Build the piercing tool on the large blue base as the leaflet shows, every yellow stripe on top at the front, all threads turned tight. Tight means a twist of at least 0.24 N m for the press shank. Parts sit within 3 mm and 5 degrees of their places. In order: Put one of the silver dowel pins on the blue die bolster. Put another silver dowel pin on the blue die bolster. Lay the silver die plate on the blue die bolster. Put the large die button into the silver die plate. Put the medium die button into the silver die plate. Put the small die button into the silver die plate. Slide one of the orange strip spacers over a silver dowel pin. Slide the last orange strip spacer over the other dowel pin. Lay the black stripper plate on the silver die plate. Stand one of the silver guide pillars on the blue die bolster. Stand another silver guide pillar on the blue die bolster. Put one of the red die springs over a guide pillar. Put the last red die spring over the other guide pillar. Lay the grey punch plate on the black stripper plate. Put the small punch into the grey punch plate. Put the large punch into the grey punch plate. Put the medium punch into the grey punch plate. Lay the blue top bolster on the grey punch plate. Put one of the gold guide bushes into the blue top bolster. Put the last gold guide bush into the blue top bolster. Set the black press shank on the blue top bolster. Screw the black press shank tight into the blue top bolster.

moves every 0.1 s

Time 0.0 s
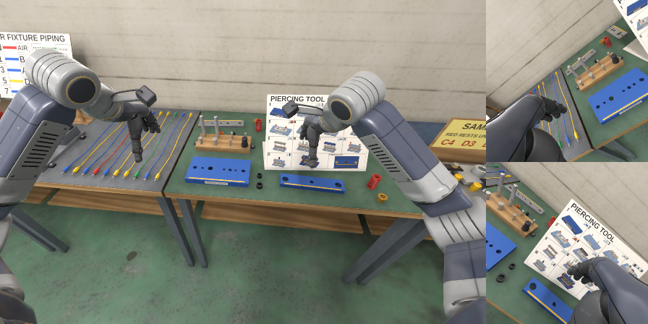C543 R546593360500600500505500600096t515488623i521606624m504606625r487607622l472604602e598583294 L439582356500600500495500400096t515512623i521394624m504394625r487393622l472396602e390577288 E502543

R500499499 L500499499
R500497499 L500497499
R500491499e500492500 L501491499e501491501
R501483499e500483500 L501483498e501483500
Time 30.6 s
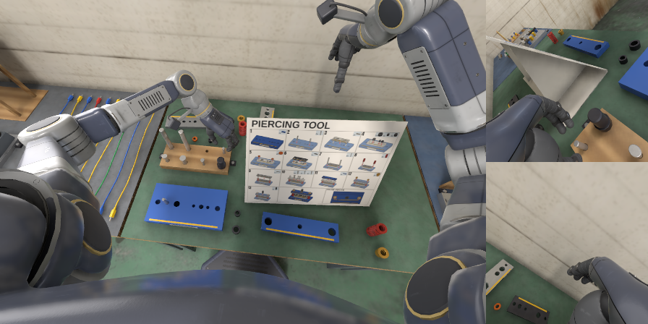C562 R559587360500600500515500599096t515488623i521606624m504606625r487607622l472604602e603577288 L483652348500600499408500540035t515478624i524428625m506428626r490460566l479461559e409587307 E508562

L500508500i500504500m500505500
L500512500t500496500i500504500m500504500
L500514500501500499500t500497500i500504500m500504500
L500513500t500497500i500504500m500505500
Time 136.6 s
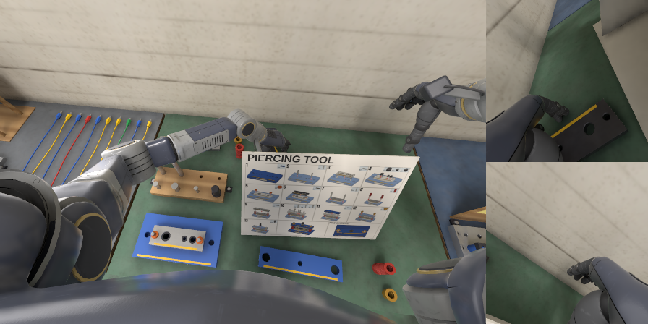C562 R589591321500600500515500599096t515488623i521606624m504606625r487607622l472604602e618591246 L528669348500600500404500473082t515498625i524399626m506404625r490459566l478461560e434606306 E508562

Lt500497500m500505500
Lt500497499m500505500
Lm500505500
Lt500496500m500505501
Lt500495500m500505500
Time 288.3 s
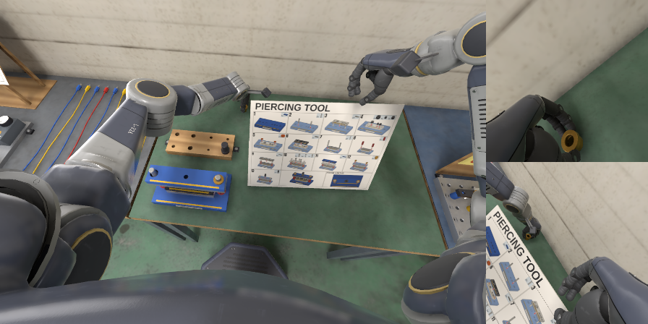C562 R572592344500600500464500593017t515531625i523563625m506563625r490540566l479539560e613588267 L502666405500600500485500401023t514473624i524435625m506435625r490460561l479460555e453580324 E508562

L500487498500500499500t502482495l500500498
L499480498r500499497l500500498e492486505
L498474496500501500500t503481495l500499498e488481506
L495464494500504500500e480476507
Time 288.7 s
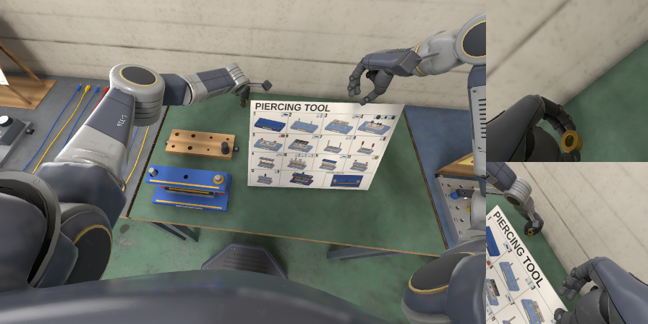C562 R572592344500600500464500593017t515531625i523563625m506563625r490540566l479539560e613588267 L502657404500600500484500401023t515473625i524435625m506435625r490459558l479460552e449574326 E508562

L492457490499507500500
L486452483499511500500i498511497r500499499l500499499
L482452476500515500500e453471495
L476456469500519500500e448472488
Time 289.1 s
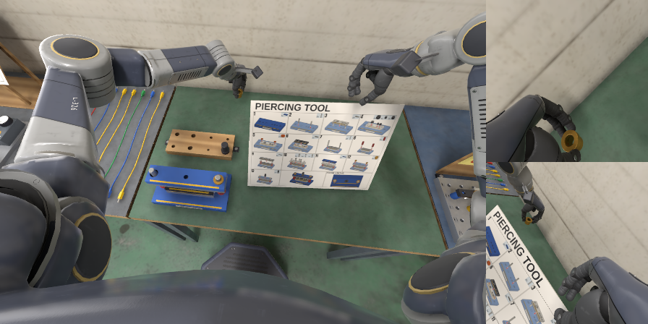C562 R572592344500600500464500593017t515531625i523563625m506563625r490540566l479539560e613588267 L496637397500600501466500406023t515473625i524435626m506435625r490458557l478459551e431560325 E508562

L472463463499523500500t502482495r499499499l500499499e446479482
L469470459499526499500e445489475
L467476456499526499500e447498470
L465482455499526500500e451504466
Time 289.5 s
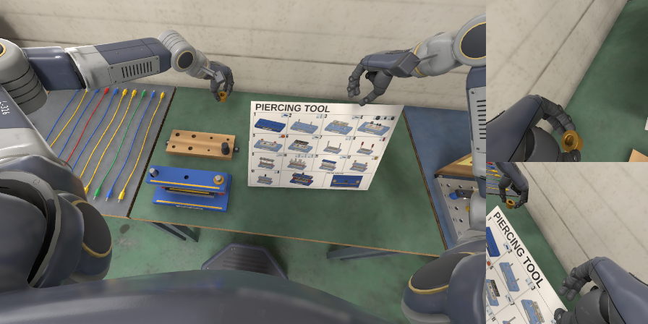C562 R572592344500600500464500593017t515531625i523563625m506563625r490540566l479539560e613588267 L482625379500600500434500425023t515473625i524435626m506435625r490458556l478458551e407554315 E508562

Re500501502 L465488454499526500500e457511463
L465492454499526499500e462515462
L465494453499526499500
L464496453499527500500
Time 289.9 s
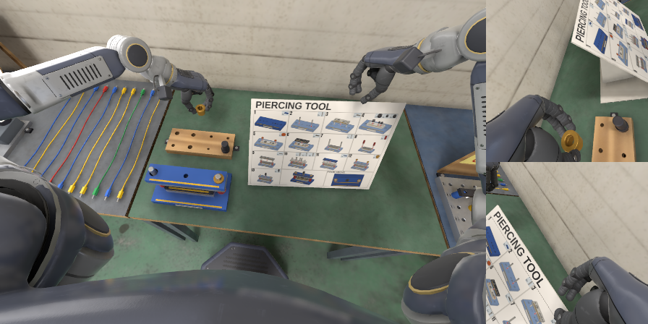C562 R572590344500600500464500593017t515531625i523563625m506563625r490540566l479539560e614587268 L466620359500600500410499456023t515473625i524435626m506435625r490458556l478458551e389557298 E508562

L464497453499527500500e478516462
L464498453499526499500e482511463
L465498453500525499500e485508464
L465498453500523500500e487505464
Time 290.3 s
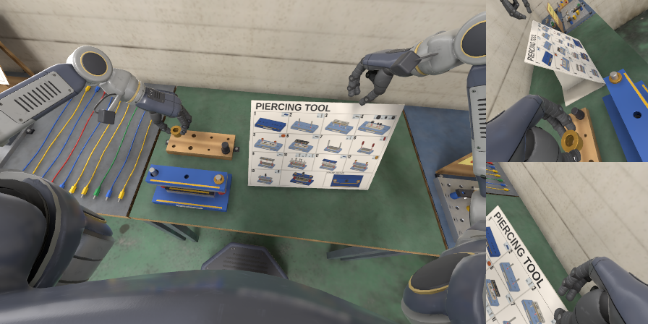C562 R572592344500600500464500593017t515531625i523563625m506563625r490540566l479539560e613588268 L450621339500600500400500492023t515473625i524435626m506435625r490458556l478458551e380564280 E508562

L465498454499520500500e489504463
L466501456499516500500e491502462
L469505459499511500500e494503463
L477512469499506500500e497505471
